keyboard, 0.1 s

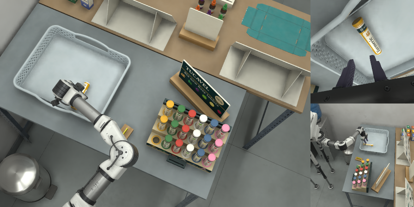R -228 1514 634, 19 93 31, -72 -8 69, 35. Base. Camera 2494, 7 93 37, 100 -7 0

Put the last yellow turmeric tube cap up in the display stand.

> a3 f4 q2
